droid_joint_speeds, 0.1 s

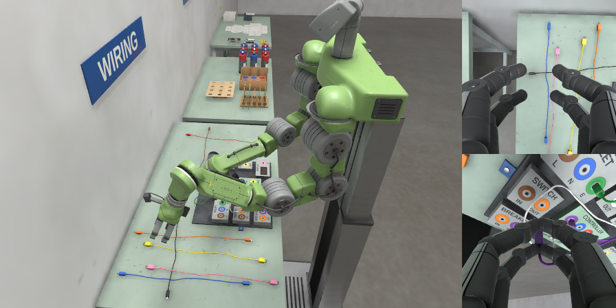R joints -36 -17 86 17 55 -147 140, 345 -25 938, -32 -31 -90, 70 -71 0, 0, tips 18 -4 145, 18 5 147, -18 7 147, -18 -8 147. L joints 20 -12 79 58 53 -127 118, 567 336 1123, 41 0 -91, 0 -100 0, 29, tips 18 23 147, 18 -23 147, -18 -23 147, -18 23 147. Torso joints 821. Base. Camera 290 1001 1925, 7 -80 -59, -100 -8 0

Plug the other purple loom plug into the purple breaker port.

[0.00, 0.02, -0.02, -0.01, 0.00, 0.00, 0.00, 1.00, 0.000, 0.000, 0.000, 0.000, 0.000, 0.000, 0.000, 0.000, 0.000, 0.000, 0.000, 0.000, 0.01, 0.02, -0.01, -0.01, 0.00, 0.01, -0.01, 0.77, 0.000, 0.000, 0.000, 0.000, 0.000, 0.000, 0.000, 0.000, 0.000, 0.000, 0.000, 0.000, 0.000, -0.032, 0.000, 0.00]
